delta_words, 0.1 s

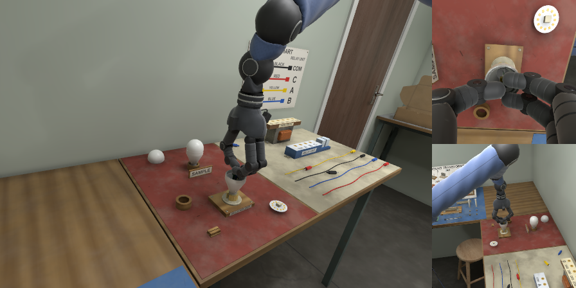R 95 299 541, 0 100 0, 58 0 -81, 0, tips 0 -10 159, 15 7 160, -15 8 160. Base. Camera 405, 5 39 92, 99 -12 0

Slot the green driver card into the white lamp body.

R left 1 down 8 tipaway 0t500503498i500497499m500499499 B500500500
